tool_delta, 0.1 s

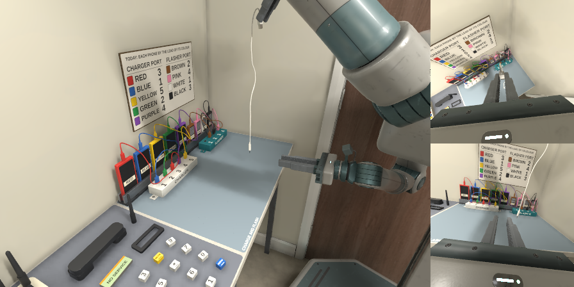R 238 456 735, -86 10 50, 50 -1 87, 26. L 157 -1 894, -36 83 44, 77 -1 64, 14. Base. Camera 569, -1 46 89, 100 1 0

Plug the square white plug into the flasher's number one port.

L473467510505504493486 B500500500
